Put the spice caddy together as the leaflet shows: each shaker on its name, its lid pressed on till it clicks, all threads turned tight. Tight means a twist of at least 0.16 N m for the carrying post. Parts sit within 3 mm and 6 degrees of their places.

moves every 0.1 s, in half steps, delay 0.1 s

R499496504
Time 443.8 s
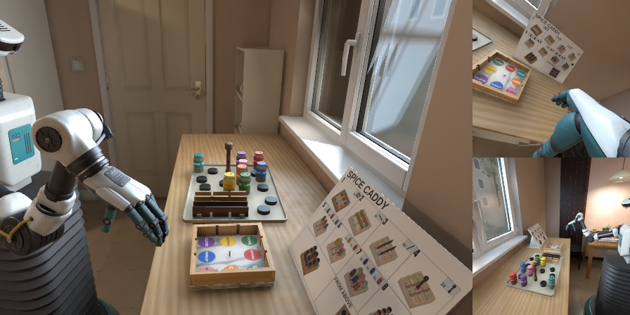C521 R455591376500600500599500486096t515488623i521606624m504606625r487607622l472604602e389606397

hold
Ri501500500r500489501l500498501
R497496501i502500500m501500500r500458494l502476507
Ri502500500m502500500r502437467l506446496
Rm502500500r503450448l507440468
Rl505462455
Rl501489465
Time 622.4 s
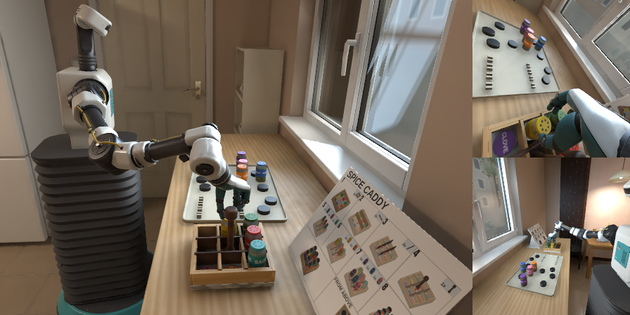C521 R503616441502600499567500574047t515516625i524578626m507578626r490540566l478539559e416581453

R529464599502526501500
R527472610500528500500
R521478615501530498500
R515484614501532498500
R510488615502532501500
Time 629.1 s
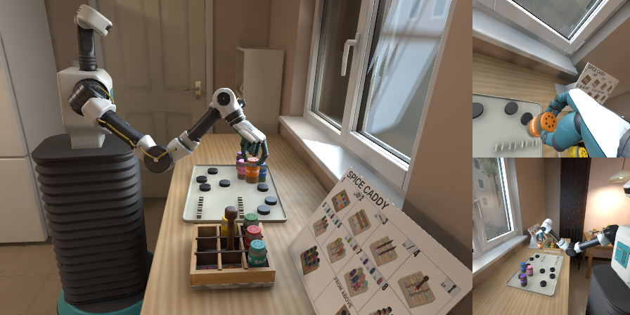C521 R521597486500600500590500456032t515521624i523569626m506568625r490543556l478541551e438603501

R512474393501518498500
R511474391501518498500
R508476392498518499500
R507478390498516499500
R503480390498516499500
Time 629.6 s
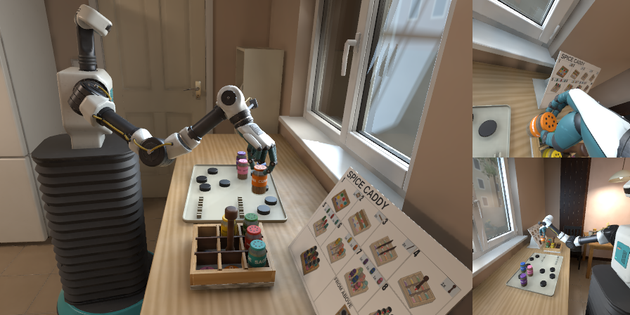C521 R524592457500600500582500442032t515521624i523569626m506568625r490543556l478541551e440591486

R496484390498516499500
R490488390498516499500t499512498
R479494392498514499500
R466502396498514499500
R451514403498514499500
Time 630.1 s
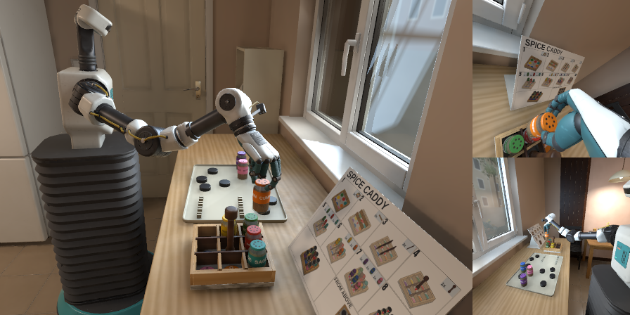C521 R522590428500600500573500432032t513521624i523569626m506568625r490543556l478541551e440579477

R438524415498512499500
R429538427498510499500
R428546441501510498500
R445548464500508500500
R466542483500506500500
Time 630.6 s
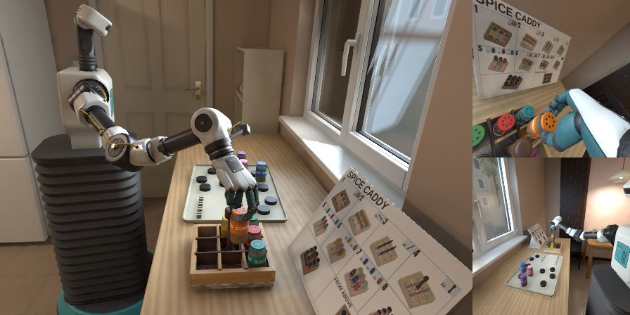C521 R507600407500600500566500425032t513521624i523569626m506569625r490543556l478541551e424582460

R484534496t502512498
R493524502
R497516503
R497514503
R495510502
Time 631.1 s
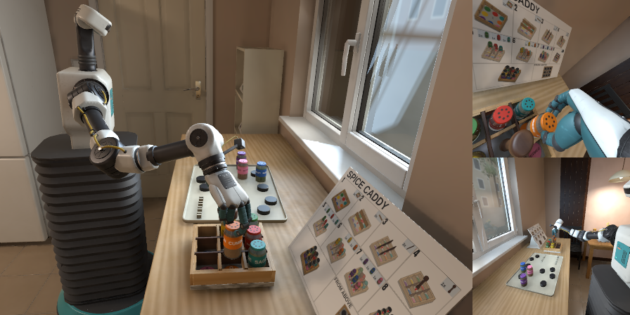C521 R504608406500600500564500423032t514521624i523569626m506568625r490543556l478541551e416584454

R495506502
R497502501
hold
R497498503
hold
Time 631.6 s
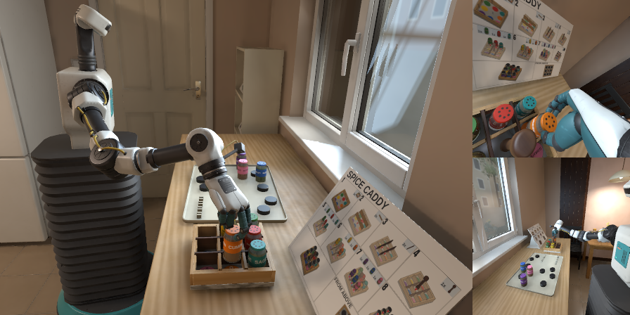C521 R505611406500600500564500423032t514521624i523569626m506568625r490543556l478541551e416585455

hold
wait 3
R494494504
hold
hold
hold
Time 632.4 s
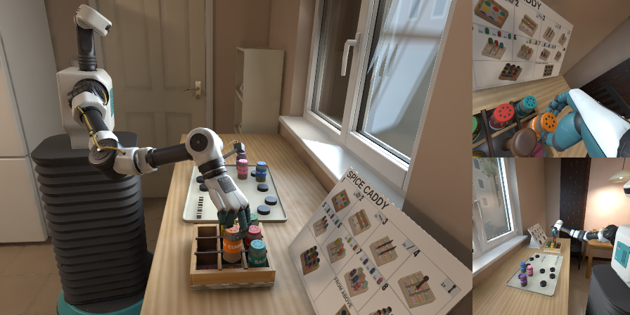C521 R504611406500600500564500423032t514521624i523569626m506568625r490543556l478541551e415585454

R496504500501500498500
R494514500t502512498m501495499
R494524500501500498500
R496530500
R497534503
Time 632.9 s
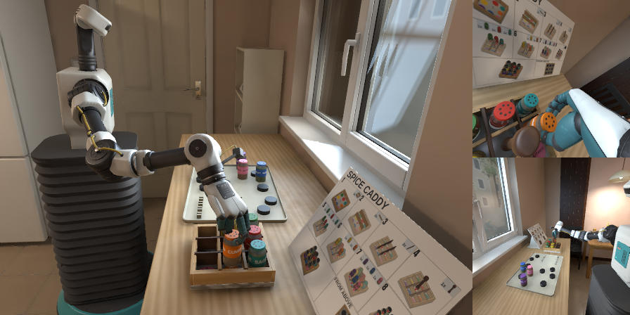C521 R504615406501600500564500423032t515521625i523569626m507569626r490543556l478541551e413585453

R497532503
R497524503
R495514502
R495504502
R497500503t501509499i500495499m500496499
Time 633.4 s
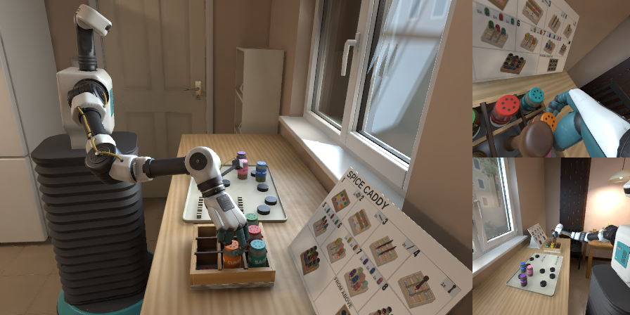C521 R504622406501600500564500423032t515521625i523569626m507569626r490543556l478541551e412588454

Rt500503500i500498500m500499500
R497502501t500499500i500501500m500501500
Rt500497500i499503500m500503500
Rt500495500i499505500m500505500
Rt500494500i500509500m500508500r500498504l500500503
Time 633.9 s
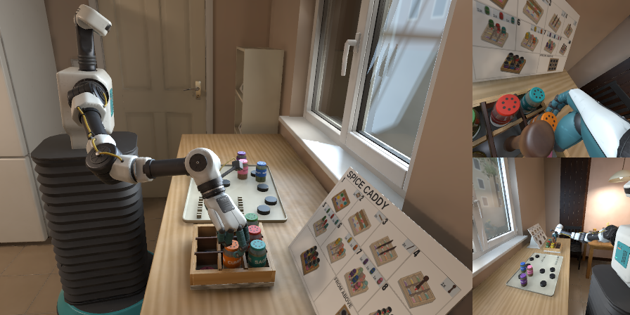C521 R504623406501600500564500423037t515518625i523571626m507571626r490543556l478541551e412589454

Rt500497500i500506500m500506500r500499504l500499503
Rt500501500i500502500r500498507l501498506
Rm499500500r500499504l500499503
R495492502r500500503
R495476502r500500502l500500502
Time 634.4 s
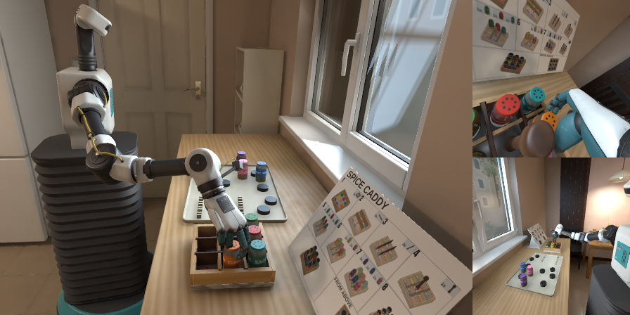C521 R504623406501600500564500423046t515516625i523577626m506577626r490541563l478540556e412589454

R497454503t500498499i500502499m500502499r500500502
R497428503r500500502
R496412505r500500502l501500501
R495410519l501500501
R496422539499500497500r500499501
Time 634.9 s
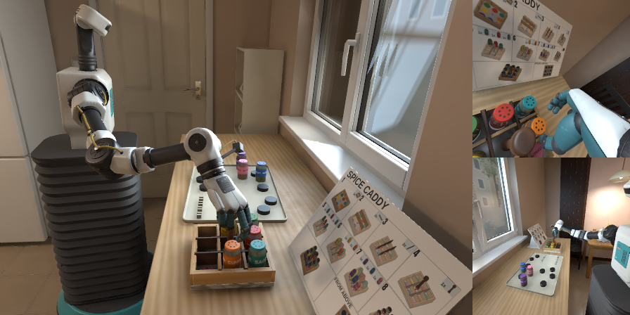C521 R504608406501600500564499423049t515515624i523579625m506579625r490541566l479540558e414584453

R497442565
R498458587498500499500
R501474601
R505486602
R507494601
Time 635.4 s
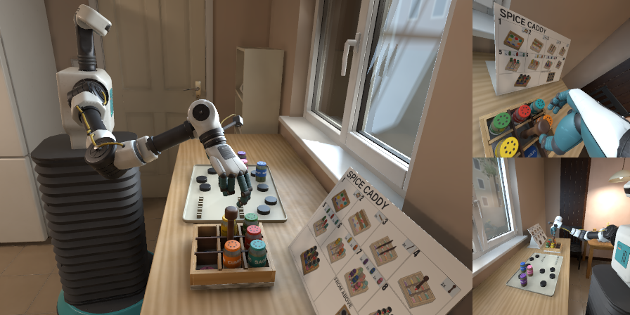C521 R504597426503600499564497423049t515515624i523579625m506579625r490540566l479540559e414584453

R507496596504500501500
R505496577
R503496555
R500498528501500503500
hold
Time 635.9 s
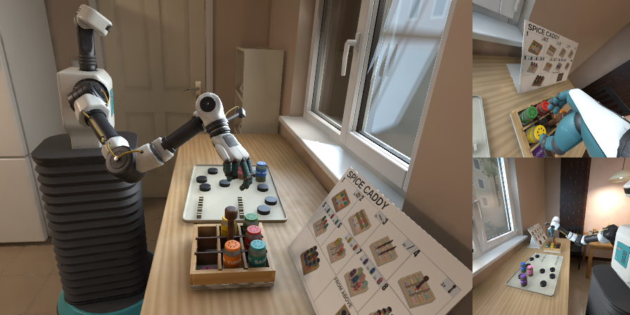C521 R506597445502600500564499423049t515515624i523579625m506579625r490540566l479540559e422594464

hold
R497496501
hold
B500503495
B498510482
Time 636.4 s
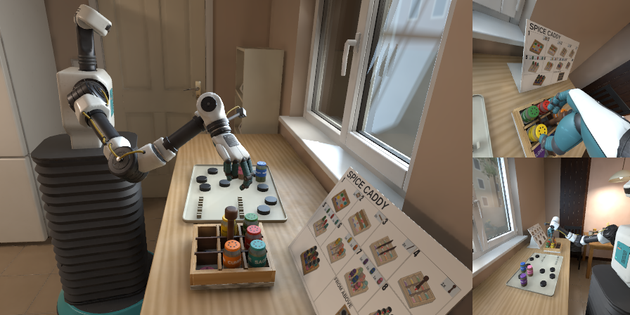C521 R506597445501600501564500423049t515515624i523579625m506579625r490540566l479540559e423594466

B497517467
B496520461
B497517467
B498508484
hold
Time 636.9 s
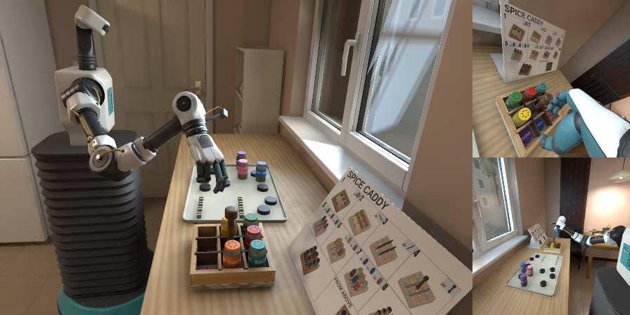C521 R488595438502600500555499417049t515515624i523579625m506579625r490540566l479540559e409594466

R505506491
hold
hold
hold
hold
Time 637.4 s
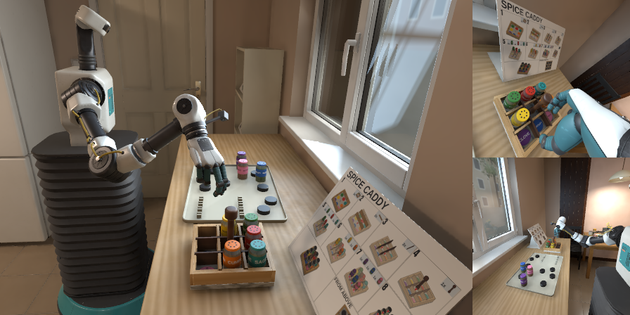C521 R489597437501600501555500417049t515515624i523579625m506579625r490540566l479540559e409594466

hold
hold
hold
hold
R508496524
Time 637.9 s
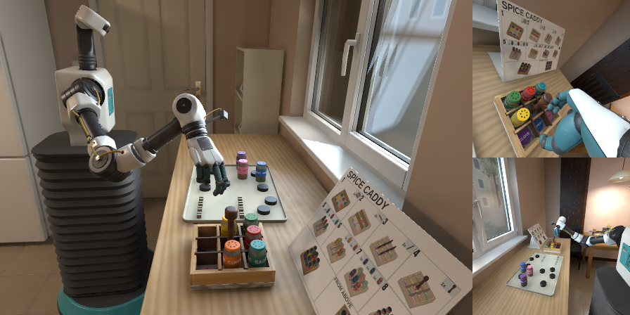C521 R489597437501600501555500417049t515515624i523579625m506579625r490540566l479540559e409594466

R518498549500502500500
R530500580500504500500
R536498597500506500500
R537500608
R533500611499504502500
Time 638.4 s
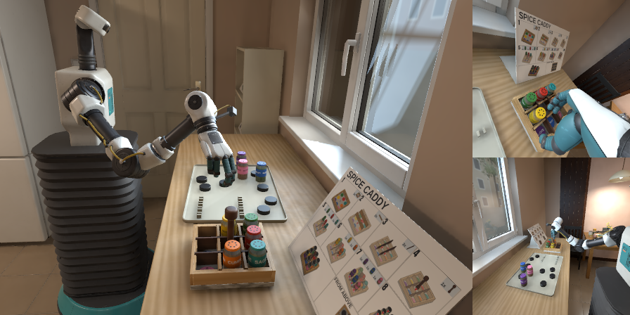C521 R496597454502600501553500415049t515515624i523579625m506579625r490540566l479540559e420600481

R529500611499506502500
R527500610500506500500
R524502612500506500500
R524504612500506500500
R522504613500506500500
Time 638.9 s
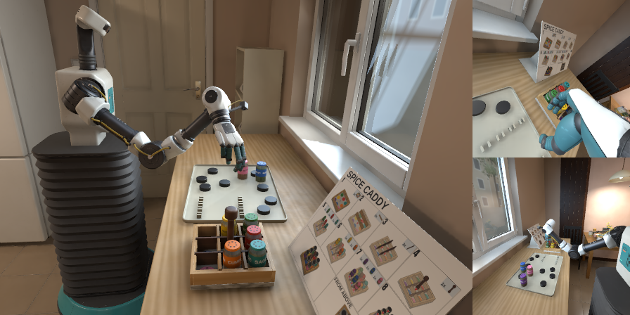C521 R504598482501600501548500413049t515515624i523579625m506579625r490540566l479540559e431602510

R519504614500506500500
R517504613
R516508613502504501500
R514510612500506500500
R514512612500506500500
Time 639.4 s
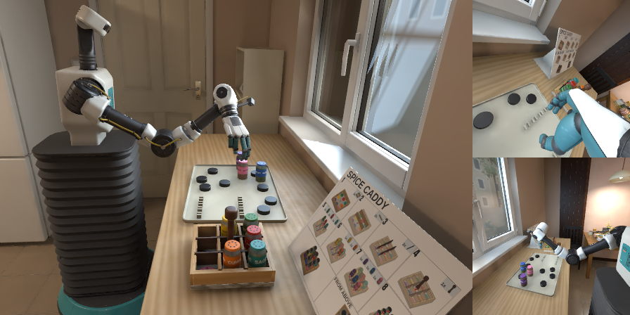C521 R510601512500600501544501410049t515515624i523579625m506579625r490540566l479540559e434600535

R511516613500504500500
R509520612500504500500
R508528610500504500500
R508534605500506500500
R507546595
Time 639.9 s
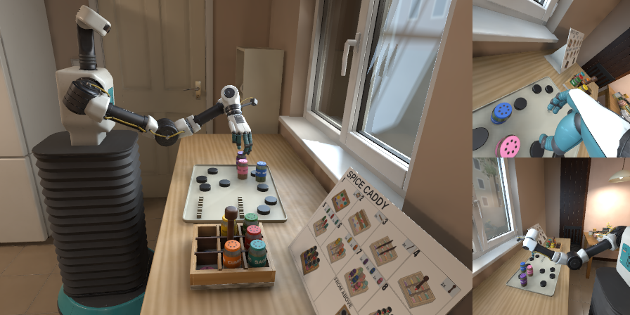C521 R513607541500600500540500408049t515515624i523579625m506579625r490540566l479540559e432595554

R505554577500504500500
R501552548
R499540519
R498524506
hold
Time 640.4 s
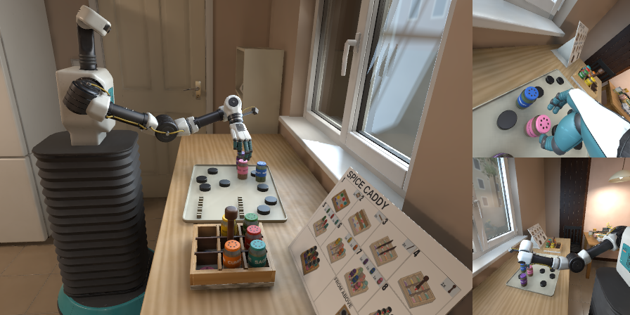C521 R514620554500600500538500407049t515515624i523579625m506579625r490540566l479540559e429593561

hold
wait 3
R498496499
hold
R498496499
hold
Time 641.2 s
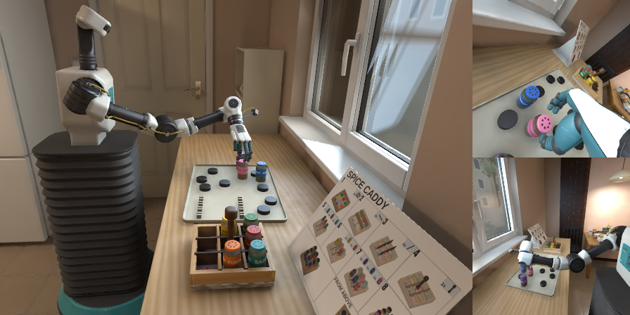C521 R514620554500600500538500407049t515515624i523579625m506579625r490540566l479540559e429593561

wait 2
R497506501
R496514500
R496518500
R497516501t500505500i500496500m500496500
R497512501
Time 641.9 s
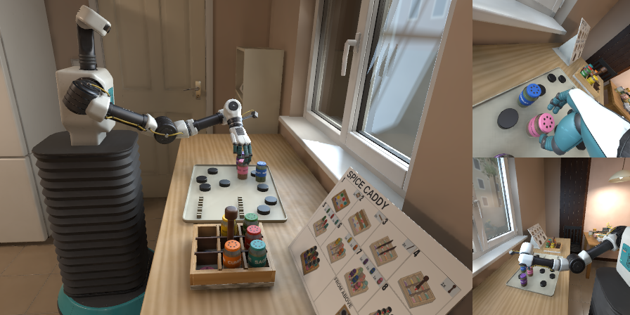C521 R514623554500600500538500407049t515515624i523579625m506579625r490540566l479540559e428595561

R497506501i500496500m500496500
R497500501i500499500m500499500
Rt501506500i500498500m500498500r500501498l500500499
Rt501500500i501500500m500500501r500500499l500500501
Rt500504500i500498500m500498500r500500499l500500499
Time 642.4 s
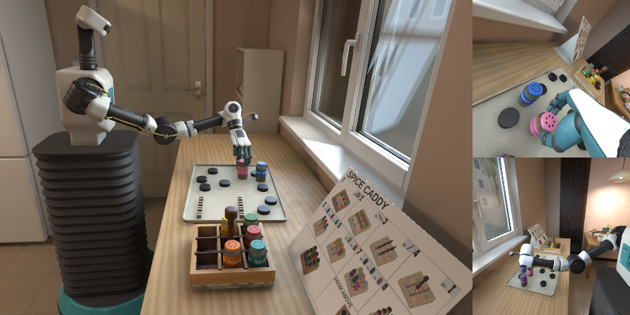C521 R514625554500600500538500407038t515521624i523574625m506574625r490540565l479540559e428595560

Rt500507499i500496500m500496499r500500497l500500497
Rt500510498i499494499m500494498l501500497
Rt501510498i500494499m500494499r500500497l501501498
Rr500500497l501501498
Rl500500498
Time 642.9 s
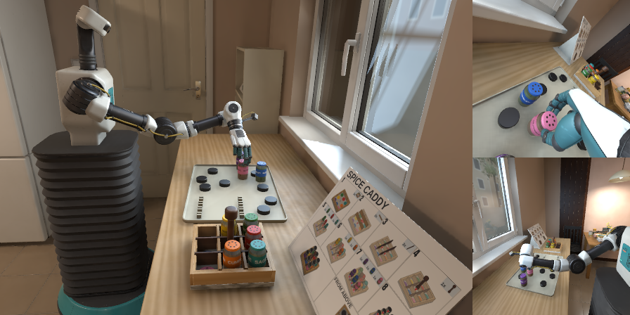C521 R514625554500600500538500407033t515524624i524572625m506571625r490540562l479540556e428595560

R497488501r500500497l500500498
R497478501r500501497l500500498
R497466501
R497464503r500501498l500501498
R499472504
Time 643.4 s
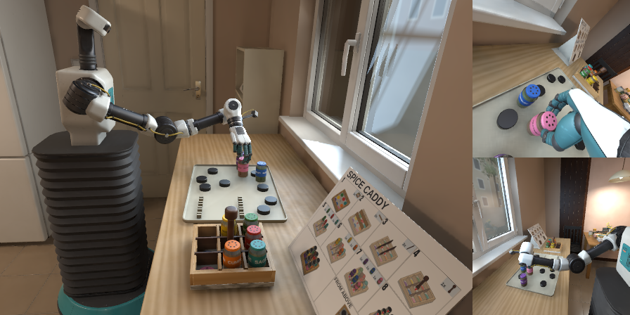C521 R514620554500600500538500407033t515524624i524571625m506571625r490541558l479541552e429594561

hold
Rr499501499
hold
hold
R496476488
R496456471
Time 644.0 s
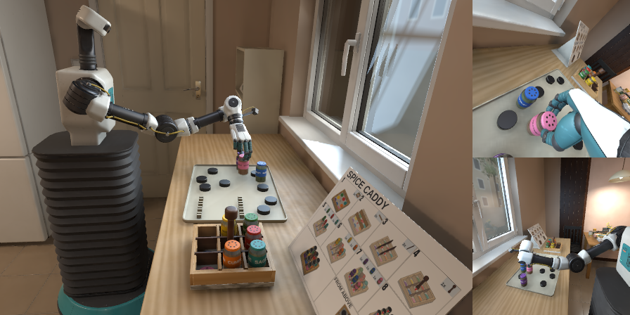C521 R514618553500600500538500407033t515524624i524571625m506571625r490542556l478541551e429593561

R496442443500498500500
R494442419500496500500
R494444402
R494448395500498500500
R494452395500496500500
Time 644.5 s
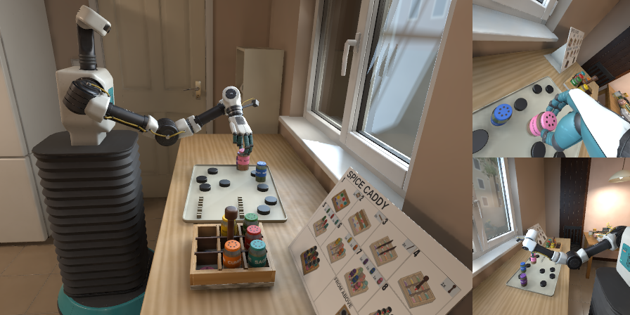C521 R514606534500600501540501408033t515524624i524571625m506571625r490542556l478541551e432594553

R492456397
R492458397498496499500
R491458392498496499500
R491460392500494500500
R489460393
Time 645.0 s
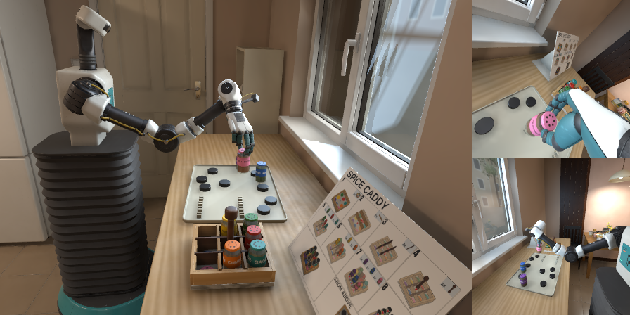C521 R512596506500600500543500410033t515524624i524571625m506571625r490542556l478541551e437595535

R489460393500496500500
R489462393500494500500
R487464393498494499500
R485466392498494499500
R483466391500494500500
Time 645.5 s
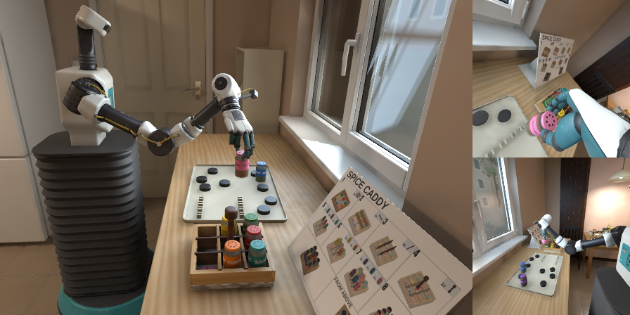C521 R510587478500600501547501412033t515524624i524571625m506571625r490542556l478541551e439591514

R482468393500494500500
R479468392498492499500
R476472393498492499500
R473474394499492497500
R469480394499492497500
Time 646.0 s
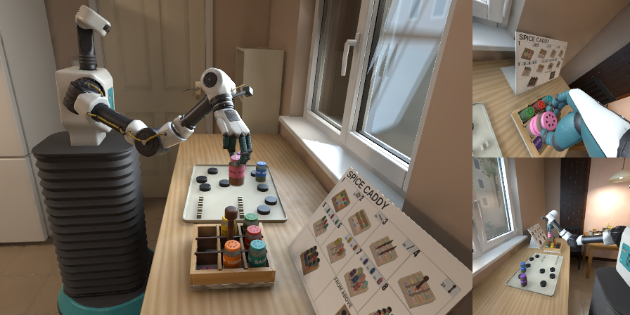C521 R505581449499600501553501415033t515524624i524571625m506571625r490542556l478541551e435584493

R465484393498492499500
R461492394500492500500
R458502397499492497500
R453518403499494497500
R452538412498494499500
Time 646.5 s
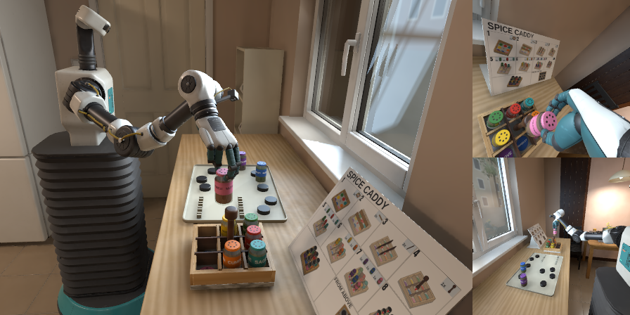C521 R496580421500600500560500420033t515524624i524571625m506571625r490542556l478541551e426578474

R455556421498492499500
R465578444498492499500
R477588466
R488578487501498498500
R494558498
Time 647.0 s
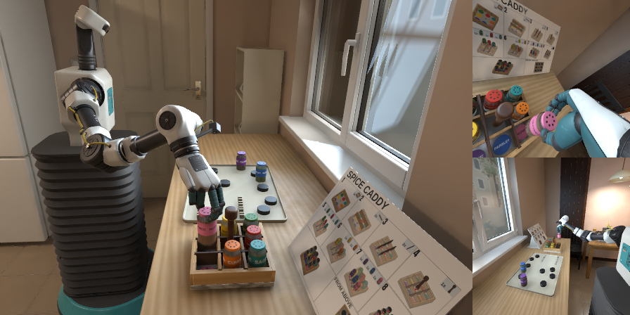C521 R488600404500600500564500423033t515524624i524571625m506571625r490542556l478541551e408583459

R497538503t501510498i499494499m500495498r500501499
R497524503
R497516503
R495512502
R495508502
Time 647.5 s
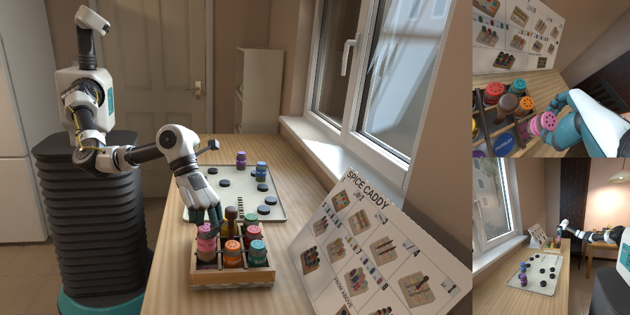C521 R488609404500600500564500423032t516523624i524571625m506571625r490543556l478541551e402586457

R497504503
R497502503
R497500503
hold
R497496503
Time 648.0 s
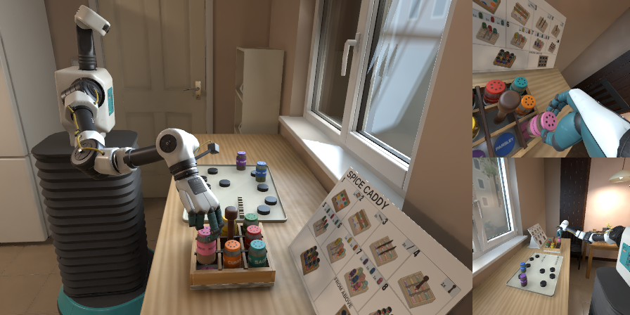C521 R488611404500600500564500423032t516523624i524571625m506571625r490543556l478541551e401587457

hold
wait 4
R495494502
hold
hold
hold
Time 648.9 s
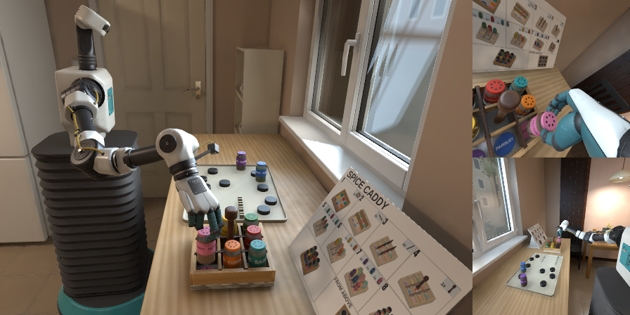C521 R487611404500600500564500423032t516523624i524571625m506571625r490543556l478541551e401587457

R499502504
R498510506497500501500
R498524506
R497532503
R497534501
